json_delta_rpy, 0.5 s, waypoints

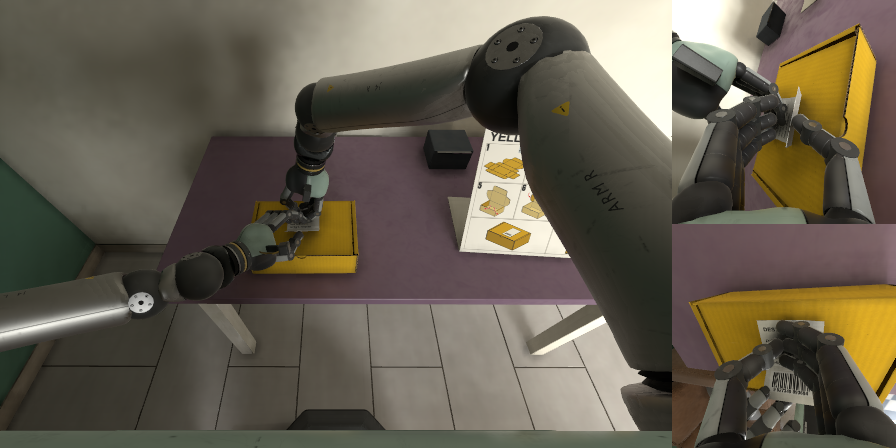R 601 84 99, 0 20 -98, 2 -98 -20, 0, tips 0 -9 143, 23 1 145, 0 5 145, -23 -1 144. L 529 90 127, 72 -57 -40, -58 -17 -79, 17, tips 0 19 145, 23 -16 146, 0 -16 147, -23 -16 147. Base. Head 0 52. Camera 128 1 660, 61 0 -79, 0 -100 0

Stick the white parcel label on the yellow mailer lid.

{"right": {"position": {"x": -0.9, "y": 1.0, "z": -6.8}, "rotation": {"roll": 0.0, "pitch": 0.2, "yaw": 0.2}, "thumb": {"thumb_x": 0.0, "thumb_y": 1.0, "thumb_z": 0.0}, "index": {"index_x": 0.0, "index_y": 1.8, "index_z": 0.3}, "middle": {"middle_x": 0.0, "middle_y": 1.5, "middle_z": 1.4}, "ring": {"ring_x": 0.0, "ring_y": 2.7, "ring_z": 0.8}}, "left": {"position": {"x": -4.4, "y": 0.2, "z": -1.5}, "rotation": {"roll": 0.0, "pitch": 0.1, "yaw": 0.1}, "grip": 0.13, "thumb": {"thumb_x": 0.0, "thumb_y": -0.5, "thumb_z": 0.0}, "index": {"index_x": 0.0, "index_y": -0.1, "index_z": 0.0}, "middle": {"middle_x": 0.0, "middle_y": 0.4, "middle_z": 0.1}, "ring": {"ring_x": 0.0, "ring_y": 0.6, "ring_z": -0.4}}, "base": {"forward": -0.1, "left": 0.2, "turn_left": 0.0}}
